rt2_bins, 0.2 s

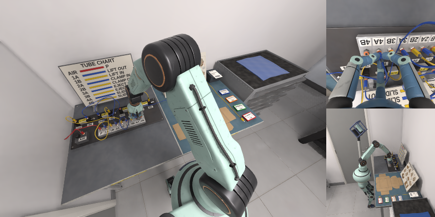R 491 222 75, 8 15 -98, 48 86 17, 6, tips 0 -10 146, 10 6 147, -10 6 147. Base. Head -20 53. Camera 38 185 709, 56 -21 -80, -34 -94 0

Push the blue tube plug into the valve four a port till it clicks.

0 128 127 124 128 128 128 212 128 135 123 121 124 121 135 124 120 128 128 128 128 128
